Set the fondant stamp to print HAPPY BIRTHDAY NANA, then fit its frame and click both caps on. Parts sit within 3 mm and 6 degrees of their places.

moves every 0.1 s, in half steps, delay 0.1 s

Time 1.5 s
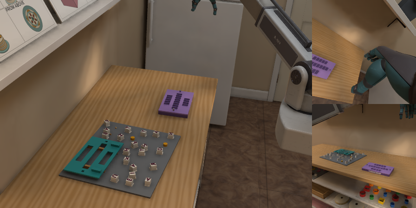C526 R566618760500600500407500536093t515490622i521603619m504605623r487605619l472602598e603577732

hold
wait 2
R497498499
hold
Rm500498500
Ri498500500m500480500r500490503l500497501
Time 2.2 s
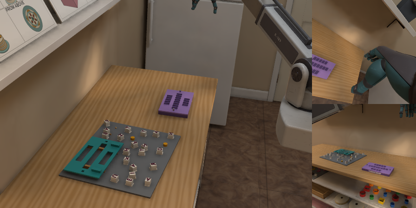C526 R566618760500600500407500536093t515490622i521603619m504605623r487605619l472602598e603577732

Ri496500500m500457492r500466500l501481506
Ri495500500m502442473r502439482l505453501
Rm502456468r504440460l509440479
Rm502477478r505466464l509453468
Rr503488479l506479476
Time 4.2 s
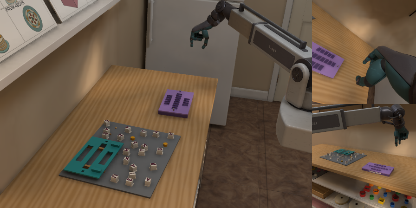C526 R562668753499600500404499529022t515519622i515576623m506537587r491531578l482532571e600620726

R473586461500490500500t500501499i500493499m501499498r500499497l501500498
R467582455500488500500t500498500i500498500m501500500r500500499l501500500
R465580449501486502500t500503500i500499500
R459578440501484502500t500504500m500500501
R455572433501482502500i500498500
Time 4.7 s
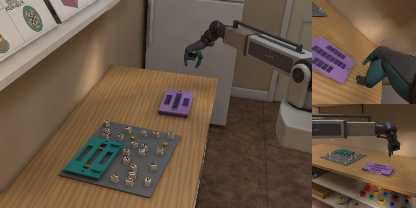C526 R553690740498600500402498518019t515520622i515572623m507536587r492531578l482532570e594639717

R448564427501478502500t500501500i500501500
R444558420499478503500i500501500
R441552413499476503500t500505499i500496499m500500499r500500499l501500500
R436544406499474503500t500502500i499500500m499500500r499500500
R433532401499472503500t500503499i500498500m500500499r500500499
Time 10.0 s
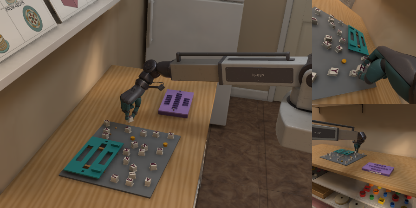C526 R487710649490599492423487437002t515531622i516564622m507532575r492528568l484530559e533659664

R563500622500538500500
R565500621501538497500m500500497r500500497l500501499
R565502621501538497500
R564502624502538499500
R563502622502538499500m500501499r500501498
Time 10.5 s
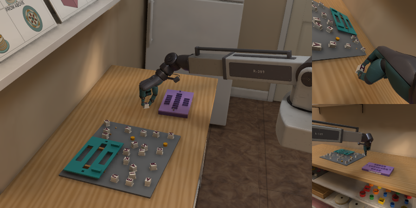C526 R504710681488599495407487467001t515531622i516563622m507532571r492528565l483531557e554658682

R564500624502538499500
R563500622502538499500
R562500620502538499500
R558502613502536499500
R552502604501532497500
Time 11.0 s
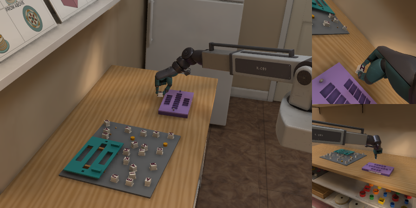C526 R520709713487599500401487500002t515531622i516563622m507533570r492529564l483531557e571658699

R544506588501528497500
R535508573502522499500
R525512551502516499500
R516516533502510499500
R505512515500506500500
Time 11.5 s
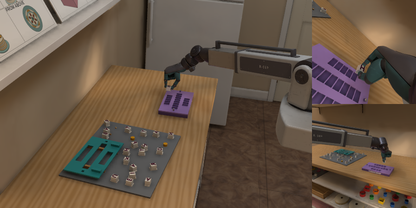C526 R529712730488599502402488518002t515531622i516563622m507533570r492529564l483531557e578660708

hold
hold
R500500500
R500502500
R502506499501502496500
R504510501498504494500
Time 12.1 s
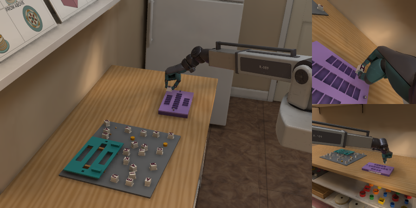C526 R530713730489599502403489519002t515531622i516563622m507533570r492529564l483531557e578661708

R503512501498504494500
R502514499499504496500
R500518500
R500524500
R498522501
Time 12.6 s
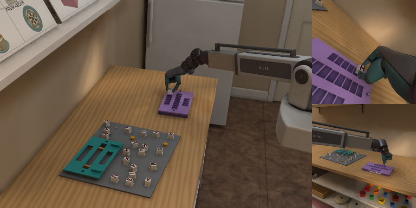C526 R531717730492600501403492522002t515531622i516563622m507533570r492529564l483531557e578664708

R498518501
R500514500
R500512500
R498508501
R498506501
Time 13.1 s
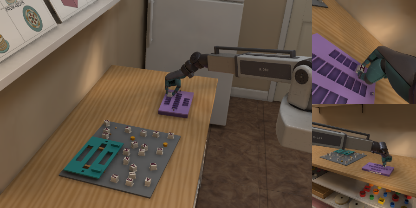C526 R531721730492600501403492522002t515531622i516563622m507533570r492529564l483531557e577667708

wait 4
R497502499
Rt502510497
hold
hold
R498500501t501505498i500496499
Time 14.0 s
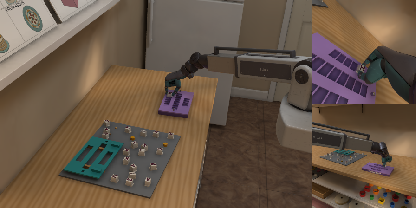C526 R530721730492600501403492522002t515531622i516564622m507533570r492529564l483531557e577667708

Rt499500500i500501500r500500499
Rt500499500r500500499
Rt500499500r499500500
Rt500499500i500501500r499500500
Rt500499500r500501500
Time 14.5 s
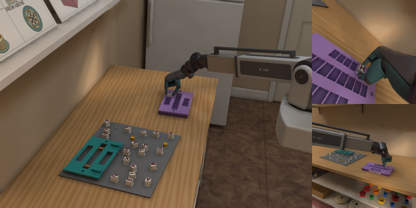C526 R530721730492600501403492522005t515529622i515565623m507533570r492529565l483531557e577667708

Rt500495500i500505501m500500501r500500501l500500501
Rt500492500i499506501m500502505r500500505l500500502
Rt500491500m500501510r500499506l500500508
Ri500502500m500500509r499502509l500501507
Rt500495500m499502509r499502508l500501507
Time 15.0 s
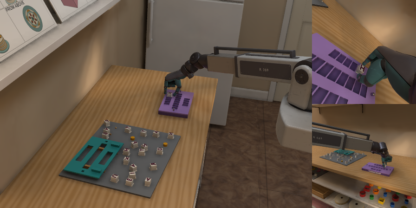C526 R530721730492600501403492522016t515522622i515572623m507534579r492529572l482531563e577667708

R500498500t500497500m499502507r499502505l500501505
R500484500m499502504r500501503l500501506
R497466497498498501500t501502500m500501503l500501502
R481456477498492501500t500503500l500501502
R462454454500484500500t500503500l500500502
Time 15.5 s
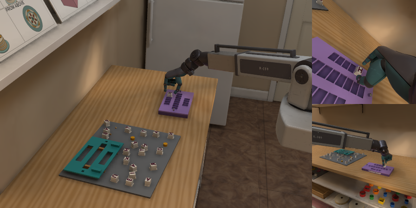C526 R530716729491600500403491521018t515520622i515572623m506536586r491531578l482532569e577664708

R443464429502476499500t500502500
R430480412500470500500l500500501
R423490404499466503500
R420496401499464503500
R420500401499464503500
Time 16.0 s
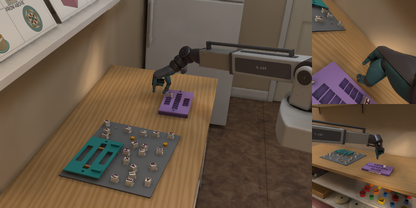C526 R511709705491600499401491493016t515523622i515572623m506536587r492531578l482532570e561657695

R419502399499466503500
R421502399499466503500
R419502399499464503500
R420502401498464501500
R420500401498466501500
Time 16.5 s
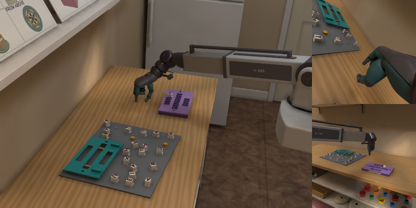C526 R490710678491600496408490462016t515523622i515572623m506536587r492531578l482532570e540658681

R420500401499466503500
R422500401499466503500
R422502402499466503500
R424506406498466501500
R429512415496470501500
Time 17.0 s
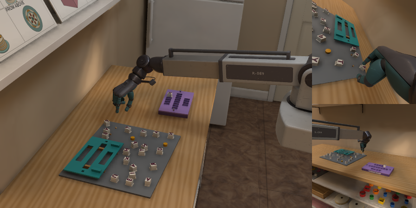C526 R470710652492599493425489435016t515523622i515572623m506536587r492531578l482532570e515659667

R439516426497474503500
R454522444499480503500
R466528459498486501500
R480530475498492501500
R492528490500496500500
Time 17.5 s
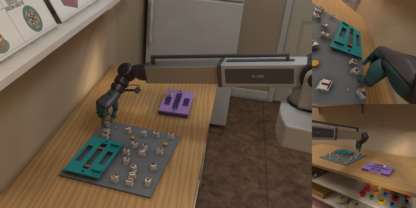C526 R459717637493599490437488423016t515523622i515572623m506536587r492531578l482532570e501665658

R497516499
hold
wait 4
R501498504
hold
hold
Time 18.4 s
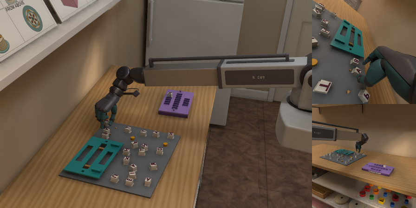C526 R459718637493599491437488423016t515523622i515572623m506536587r492531578l482532570e500667658

hold
R501506502t500503500i500496500
R501514502t500504500i500494499
R501520502t500504500i500494499
R501522502t500504500i500496499
R501518502t500504500i500500501
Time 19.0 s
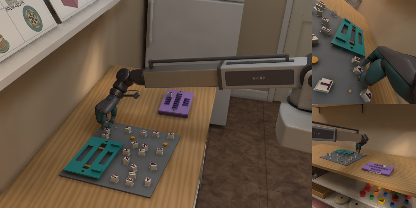C526 R459722637493599491437488423008t515527622i515565622m506536587r492531578l482532570e500670658

R501512502t500504500i500502501
Rt500504500i500501500
Rt500504500i500497499
Rt500504500i500497500
Rt500504500i500501500
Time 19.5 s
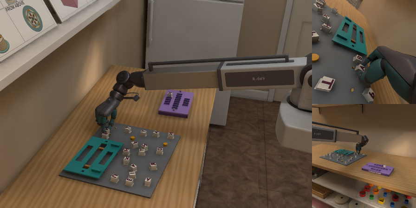C526 R459724637493599491437488423003t515532622i515565622m506536587r492531578l482532570e500671658

Rt500502499i500503500
Rt500506498i501497499m500499497r500499497l501500498
R500498500t501507497i501494499m500498496r500499496l502499496
R500482500t501508498i501493499m500498496r500499496
R504466501m500498496r500499496l502499496
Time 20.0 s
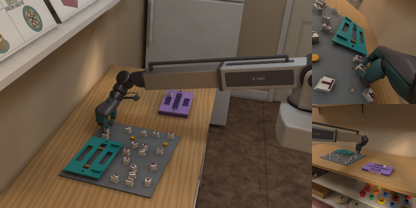C526 R459723637493599491437488423000t516535621i516566623m506534583r492530575l483531567e500670658

R524452496500512500500i500493499m500498496r500499496l501499496
R551450488500526500500t501508498i501492499m500499496r500499496l501499496
R582460479500540500500t501509497i501491498m500499496r500499496l501499496
R604476471500552500500m500499496r500499496
R614490468500558500500m500499496r500499496l500500498
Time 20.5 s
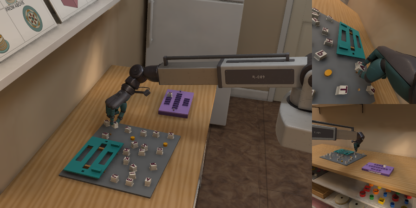C526 R474712633490599493418488443000t516535622i515565622m506532577r492529570l484530560e523660648

R614498468500558500500m501499496r500499496
R607504472500554500500
R595512474500548500500m500500497r500500496l500501499
R574522480500538500500
R552532485499528498500
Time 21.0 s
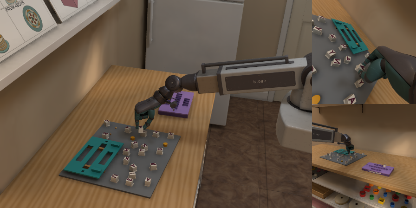C526 R501714626488599498402487486000t516536622i515565622m507532572r492528566l483530558e557661629

R527538492499514498500m500501498r500501498l501501499
R508540499
R501534502
R499526503
hold
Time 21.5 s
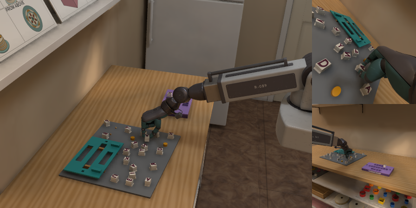C526 R505723625488599499401488493000t516536622i515565622m507533570r492529565l483531556e561668626

hold
R499500503500502500500
hold
hold
Rt501507498i501494499r500500499
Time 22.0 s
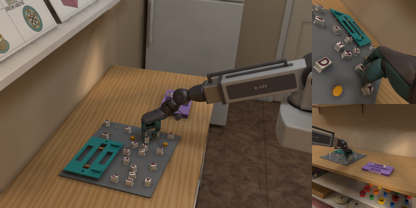C526 R505724625488599499401488493000t516536622i515565622m507533570r492529564l483531556e561668626

R498498501t500502499i500498500
Rt500499500i500501500r499500500
Rr499500500
Rt500499500r500501500
Rt500499500i500501500r501500500
R501498502t500497500i500503500
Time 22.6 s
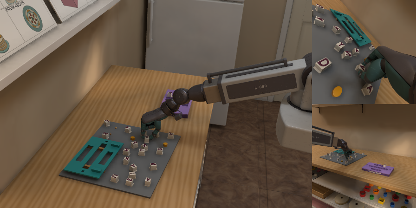C526 R504724625488599499401488493001t515534622i515567623m507533570r493529565l483531556e560668626

R501486502499494498500t500492500i500507500m500500504r499500503l500499504
R499474503499486498500t500490500i500507500m500501506r499501505l499500505
R499476503499470498500m499502511r499501505l499501509
R499486503501454497500i500501500m499502507l500500505
R497494503501442496500m500503505r500501503l500500506
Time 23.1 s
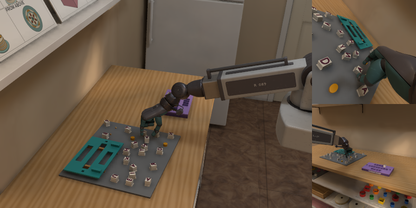C526 R505719624490599497404490473016t515524622i516575623m506534580r492530571l482531564e558664631

R497496503501438496500i500498500m500501503r500501503l500500505
R496496501501436496500m500501503r499501503
R496498501502436495500r499501503
R496500501502436495500m500501502l500501502
R496500501503436497500m500501502r500500502l500501502
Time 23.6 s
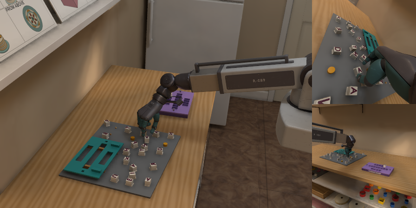C526 R504718624496600496434494425016t515523622i516573623m506536584r491531576l482531569e544663643

R499502503503438497500
R499502503503438497500m500500502l501501502
R498502501503442497500
R498500501505448496500
R498500501503456497500
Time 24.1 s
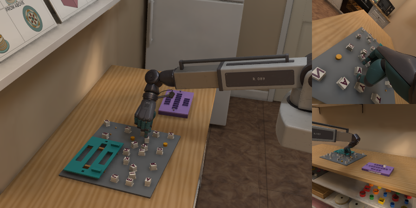C526 R504718624499600498482498402016t515523622i516573623m506536586r491531578l482532570e529663646

R498500501502462499500
R499502503502470499500
R501500502502478499500
R501500502502488499500
hold
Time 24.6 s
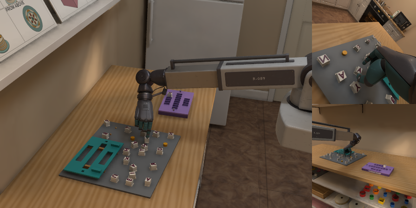C526 R504718624500600500507500400016t515523622i516573623m506536586r491531578l482532570e522663645

R498500501
hold
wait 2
R496508501t500503500
R494516500t500505500i500498500
R496520499
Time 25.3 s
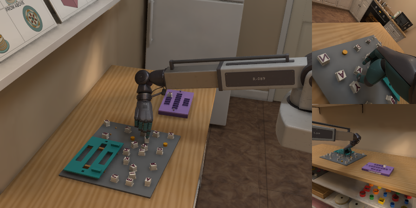C526 R503720624500600500507500400014t515526622i516572623m506536586r491531578l482532570e521664645

R498520501t500504500
R500516500t499504500i499499500
R498512501
Rt500504500
R501502502t500504500i500498500
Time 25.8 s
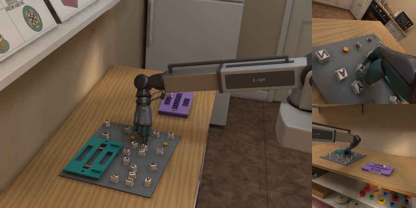C526 R503724624500600500507500400007t515531622i515570623m506536586r491531578l482532570e520667645

Rt500504500
Rt500504500i500498500
Ri500498500
Rt500502499
R499496503t501506497i501493499m500498497r500499496l501500497
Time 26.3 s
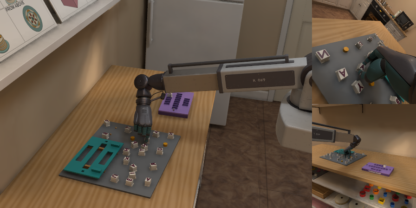C526 R503724624500600500507500400003t515535622i515569623m506536586r491531578l482532570e521667645

R499482503t501507497i501492499m500498496l502499496
R500464506t501508498i502491499m500498496r500499496
R508450527500512500500i501492499m500498496r500499496l502499496
R515446552500528500500t501508498m500498496r500499496l501499496
R523456583500544500500m500499496r500499496l501499496
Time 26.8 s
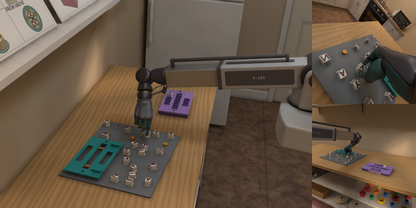C526 R504714629500600500498500400000t515535622i515568623m507533581r492530573l483531564e525659650

R529472604500554500500m500499496r500499496l501499496
R533484616500560500500m500499496r500499496
R533492620500562500500m500499496r500499496l500500498
R533498622500562500500m500499496r500499496
R533500622500562500500m500499496r500500496l500501499
